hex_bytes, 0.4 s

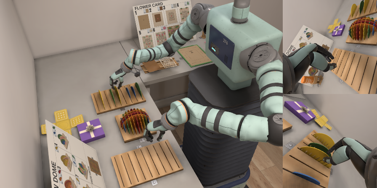R -166 899 1075, -10 99 -2, -97 -10 -21, 5, tips 13 26 105, 13 53 106, 5 36 62. L 24 802 645, 0 100 0, 99 0 -16, 13, tips 13 -26 104, 18 -52 105, 3 -52 105. Base. Camera 972, -2 66 75, 100 4 0

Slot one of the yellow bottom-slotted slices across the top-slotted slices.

800800800800800800FFF7FF85680080E7A6800800800800800800800800800800D50800800800800800800800800800800800800
